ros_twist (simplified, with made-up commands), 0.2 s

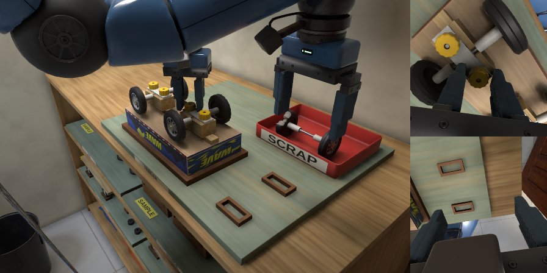R 564 -346 1016, 0 0 -100, 4 -100 0, 94. L 523 -61 945, 1 0 -100, -68 73 0, 35. Base. Camera 190 -615 1248, 48 71 -52, 82 -57 -3

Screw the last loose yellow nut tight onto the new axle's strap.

right_twist: {linear: {x: 0.000, y: 0.000, z: 0.000}, angular: {x: 0.00, y: 0.00, z: 0.00}}
right_gripper: {position: 0.094}
left_twist: {linear: {x: 0.002, y: -0.001, z: -0.002}, angular: {x: 0.00, y: 0.00, z: 0.00}}
left_gripper: {position: 0.014}
cmd_vel: {linear: {x: 0.000, y: 0.000}, angular: {z: 0.00}}
